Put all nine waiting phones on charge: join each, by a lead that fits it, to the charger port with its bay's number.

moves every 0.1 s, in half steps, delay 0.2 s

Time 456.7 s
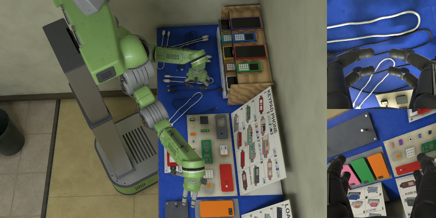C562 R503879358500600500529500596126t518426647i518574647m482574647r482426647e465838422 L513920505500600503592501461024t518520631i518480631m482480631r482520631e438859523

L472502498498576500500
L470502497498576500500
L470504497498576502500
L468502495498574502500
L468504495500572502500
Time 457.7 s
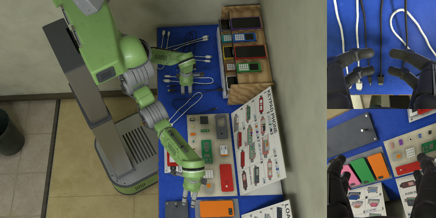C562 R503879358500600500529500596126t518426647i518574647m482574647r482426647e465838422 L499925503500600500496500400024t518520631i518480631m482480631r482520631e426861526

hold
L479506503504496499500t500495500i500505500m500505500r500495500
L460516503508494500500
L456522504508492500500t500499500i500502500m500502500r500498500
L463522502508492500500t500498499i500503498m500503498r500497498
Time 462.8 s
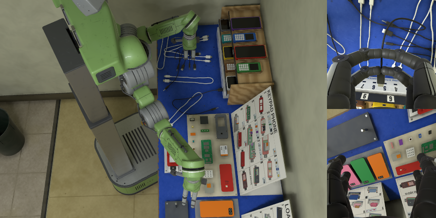C562 R503879358500600500529500596126t518426647i518574647m482574647r482426647e465838422 L508904537496600493490506599000t518506629i518495629m482492631r482507631e437854535

L564578500500488502500
L555552500500494498500
L545524500500498498500
L525506499
hold
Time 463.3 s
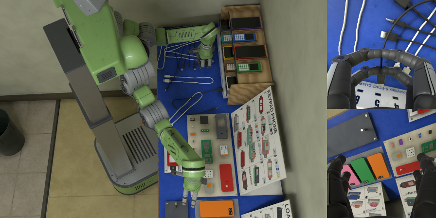C562 R503879358500600500529500596126t518426647i518574647m482574647r482426647e465838422 L525923538490599493478505597000t518506629i518495629m482492631r482507631e456851536

hold
hold
hold
L505496513500524498500
L511494523500546498500
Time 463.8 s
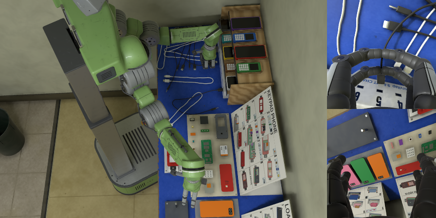C562 R503879358500600500529500596126t518426647i518574647m482574647r482426647e465838422 L527923538491599493478505597000t518506629i518495629m482492631r482507631e457851536

L510494519500534498500
L506500508500512500500
L508502502
L508502500
hold
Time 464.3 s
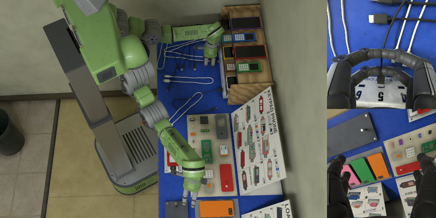C562 R503879358500600500529500596126t518426647i518574647m482574647r482426647e465838422 L530923541490599495500505600000t518506629i518495629m482492631r482507631e461848537

hold
hold
L500492500500500510500
L502488500500500518500
L508490500501500515500
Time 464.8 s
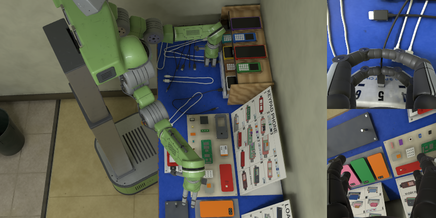C562 R503879358500600500529500596126t518426647i518574647m482574647r482426647e465838422 L531923541489599495500505600000t518506629i518495629m482492631r482507631e464845537

L513492499503500507500
L516492500503500503500
L520492501504500501500
hold
L514494501
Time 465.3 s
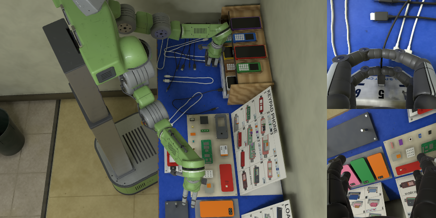C562 R503879358500600500529500596126t518426647i518574647m482574647r482426647e465838422 L532922541479598497499503600000t518506629i518495629m482492631r482508631e473837537

hold
hold
L502496500
L494498501t500491494
L494500501t500495496i500508494m500511492r500488491
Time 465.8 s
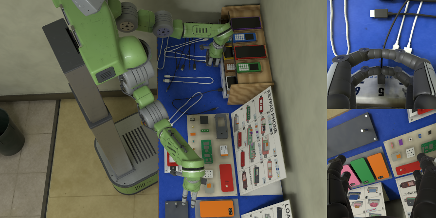C562 R503879358500600500529500596126t518426647i518574647m482574647r482426647e465838422 L533922541479598497499503600000t518506629i518495629m482493631r482508631e473837537

Lt500503500i500498499m500501497r500499497
Lt500509501i500490501m500493499r500507499
Lt500509502i500490502m500491501r500508500
Lt500506501r500508501
Lm500496501
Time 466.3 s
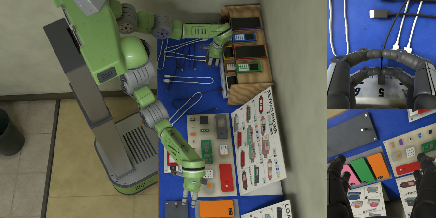C562 R503879358500600500529500596126t518426647i518574647m482574647r482426647e465838422 L533922541479598498499502600006t518512630i518490629m482490629r482511630e472838537

L496500501m500499500r500501500
L496498501
L490484500r500499500
L482474500500504498500t500502500i500497500m500498500r500502500
L470482497501520496500t500504500i500495500m500496500r500504500
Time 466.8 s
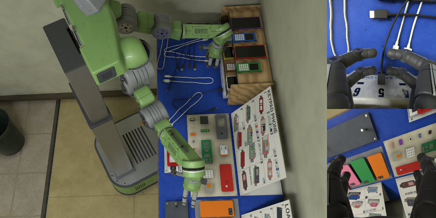C562 R503879358500600500529500596126t518426647i518574647m482574647r482426647e465838422 L533922541479598497499502600015t518516631i518485630m482484631r482516631e470839537

L459496493501538496500t500504500
L445502488499556496500
L436504485499568496500
L432504483497574493500
L432504483497576493500
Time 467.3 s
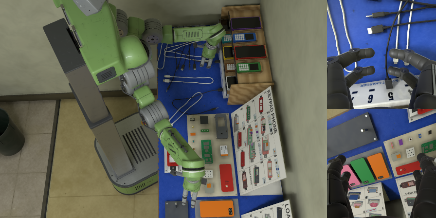C562 R503879358500600500529500596126t518426647i518574647m482574647r482426647e465838422 L523919539484599503532502595024t518520631i518480631m482480631r482520631e453849534

L432504483497576495500
L435504481495576497500
L437506480495576497500
L437506478495574497500
L437504478492574498500
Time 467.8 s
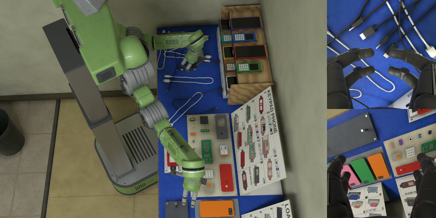C562 R503879358500600500529500596126t518426647i518574647m482574647r482426647e465838422 L505920534494600508586501551024t518520631i518480631m482480631r482520631e430856531

L440504476492576498500
L440504474492574500500
L440506474492572500500
L451514479494558501500
L465522484496542501500
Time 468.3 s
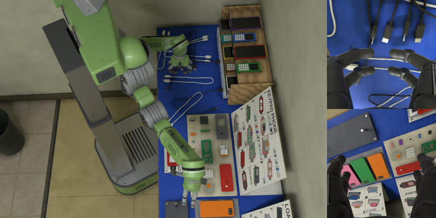C562 R503879358500600500529500596126t518426647i518574647m482574647r482426647e465838422 L489921527500600503599500483024t518520631i518480631m482480631r482520631e411856532

L481518492498522502500
hold
hold
hold
L491502486507500495500t500496500i500503500m500503500r500497500
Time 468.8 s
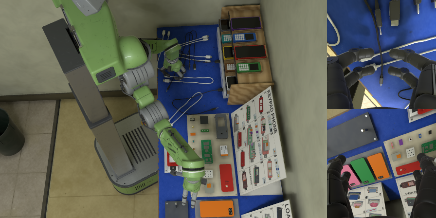C562 R503879358500600500529500596126t518426647i518574647m482574647r482426647e465838422 L483925524500600500591500458024t518520631i518480631m482480631r482520631e407857532

L483506467516502491500t500497499i500502499m500503499r500498499
L481508459521502490500t500495498i500506497m500506497r500494497
L480510461521502490500t500501500i500501500m500501500r500499500
L485512468516502491500t500499499i500503499m500503499r500497499
L489514475512500494500t500500501i500500501m500499501r500500501
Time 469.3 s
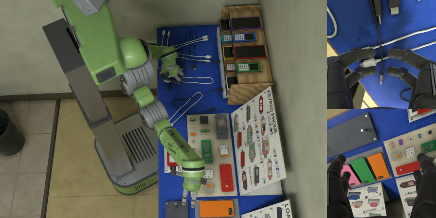C562 R503879358500600500529500596126t518426647i518574647m482574647r482426647e465838422 L481926518506599512590500457016t518516629i518484629m482484629r482516629e403858533

L493518486t500499500i500502500m500502500r500498500
L495520495t500500501i500499501m500499501r500500501
Li500499501
L498504502r500501501
L497504503500500500500t500497500i500501502m500502501r500498501
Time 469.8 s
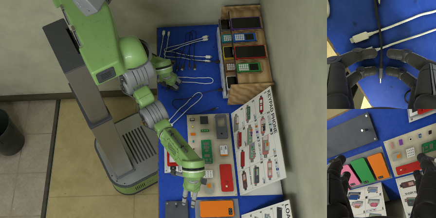C562 R503879358500600500529500596126t518426647i518574647m482574647r482426647e465838422 L479930513510598520590500456015t518516630i518485629m482485630r482515630e404859533

Lt500495500i500503502m500504501r500496501
hold
Lt500496500i500504501m500505500r500495500
Lt500497500i500504501m500505500r500495500
Lt500497500i500504501m500499500r500501500
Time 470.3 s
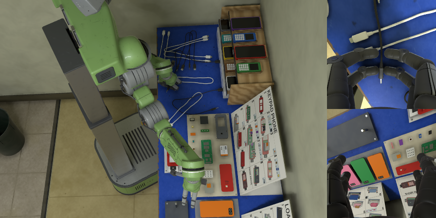C562 R503879358500600500529500596126t518426647i518574647m482574647r482426647e465838422 L479930513510598520590500456006t518511630i518488630m482489630r482511630e404859533

Lt500496500i500504501m500499500r500501500
Lt500496500i500505500
L496502501t500501500i500501500
L496490501t500499499i500503498m500504499r500496499
L497476503t500496497i500507496m500508497r500492497
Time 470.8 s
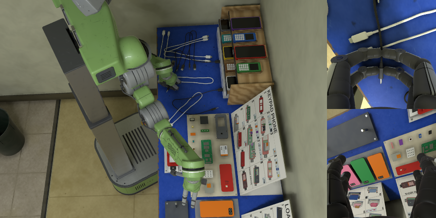C562 R503879358500600500529500596126t518426647i518574647m482574647r482426647e465838422 L479930513510598520590500456000t518507631i518493631m482488630r482511630e404859533

L500460502t500493496i500510494m500511494r500489494
L498452500t500494496
L498468502
hold
Lm500510495
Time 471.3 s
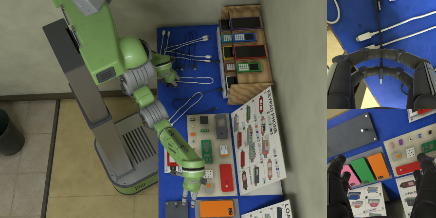C562 R503879358500600500529500596126t518426647i518574647m482574647r482426647e465838422 L478921513510598519590500456000t518506630i518495630m482490630r482510630e403857534

Lt500497497i500506496m500508496r500492496
Lt500501499i500500499m500503499r500497499
Lt500501500
L499494514
L500484537500498500500
L500482564
L499488588500496500500t500496498i500505497m500507496r500493496
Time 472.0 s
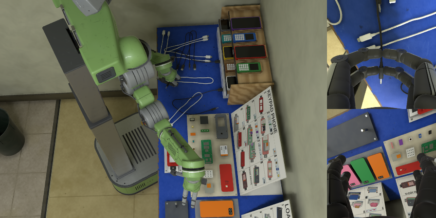C562 R503879358500600500529500596126t518426647i518574647m482574647r482426647e465838422 L479920515510598520590500457000t518508630i518494629m482489630r482511630e402856534

L499494602500494500500t500494496i500508495m500510494r500489494
L500496609502494498500t500496498i500506497m500508496r500492496e484492490
L500500609502494498500t500500501i500501500m500503499r500497499e492492488
L502500609502494500500t500501500i500500501e503496486
L501502588502490500500e510502490
